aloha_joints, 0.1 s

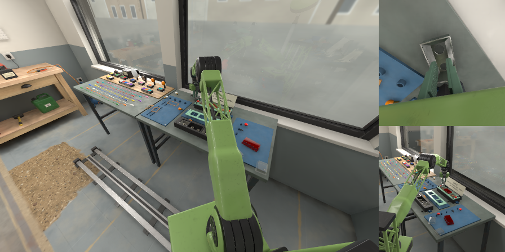R joints 11 58 58 0 64 -22, 1087 -195 845, 0 0 -100, 20 -98 0, 19. Torso joints 546. Base. Head -16 42. Camera 20 172 1474, 71 -20 -67, -28 -96 0
[0.187, 1.021, 1.006, -0.002, 1.116, -0.383, 0.19, 0.546, 0.000, 0.000, 0.000, -0.279, 0.735]

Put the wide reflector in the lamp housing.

[0.187, 1.024, 1.010, -0.002, 1.109, -0.378, 0.19, 0.546, 0.000, 0.000, 0.000, -0.280, 0.735]
